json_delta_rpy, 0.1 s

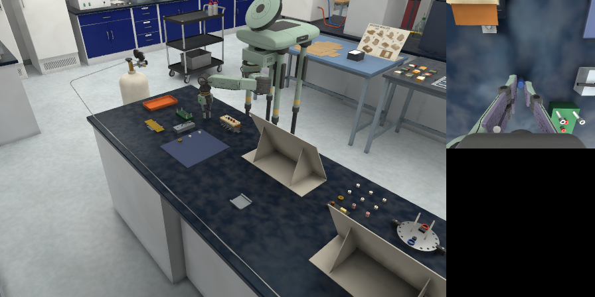R 601 -27 30, 0 0 -100, 100 -1 0, 14. Base. Camera 1719 1460 1027, -54 -63 -56, -76 65 0

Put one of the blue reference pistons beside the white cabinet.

{"arm": {"grip": 0.21}}
